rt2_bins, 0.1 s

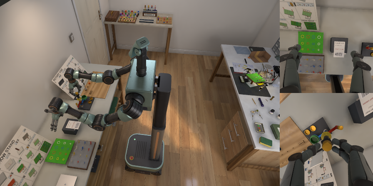R 663 -104 225, 1 2 -100, 48 87 3, 30, tips 0 -24 145, 12 23 147, -12 22 146. L 655 238 288, 29 0 -96, 0 -100 0, 126, tips 0 75 145, 12 -74 147, -12 -74 147. Base. Camera -50 827 1384, 9 -65 -75, -99 -14 0

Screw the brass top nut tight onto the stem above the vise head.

0 128 128 128 128 128 171 195 128 128 128 128 128 128 128 128 128 128 128 128 128 128 128 0 128 128 128 128 128 128 128 128 128 128 128 128
